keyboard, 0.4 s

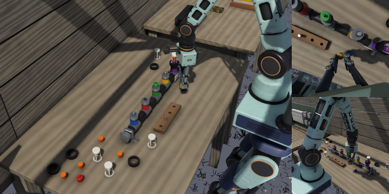R 157 915 1160, -1 100 1, -22 -1 98, 21. Base. Camera 1004, -1 65 76, 100 1 0

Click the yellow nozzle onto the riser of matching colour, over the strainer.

> a44 r56 w32 x21
